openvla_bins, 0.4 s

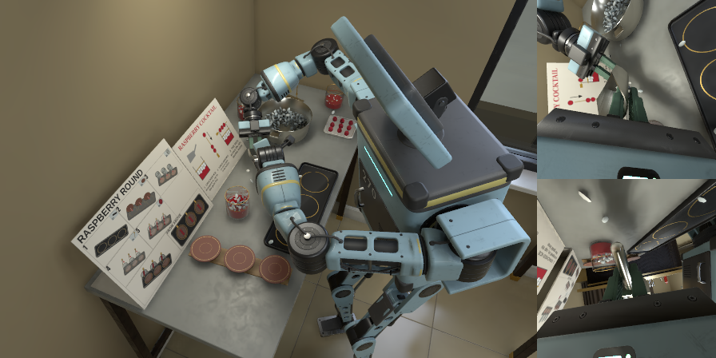R -41 -86 1426, 11 98 -16, 99 -9 10, 15. L -14 -72 1333, -10 -6 99, 43 90 10, 10. Base. Camera 1970, 1 -68 -74

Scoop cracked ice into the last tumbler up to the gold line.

128 128 128 128 128 128 0 130 129 111 128 128 128 18 128 128 128
